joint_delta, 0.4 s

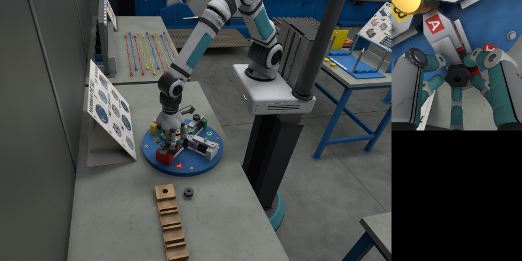R joints -31 32 107 0 41 -30, 501 267 106, 0 0 -100, 48 87 0, 43, tips 0 -29 146, 28 -9 147, 18 24 147, -18 24 147, -28 -10 146. Torso joints 748. Base. Camera 593 1102 835, -18 -76 -62, -98 16 8

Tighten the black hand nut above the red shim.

R500500500500500500478t500505500i495502500m497494500r504495500l504502500
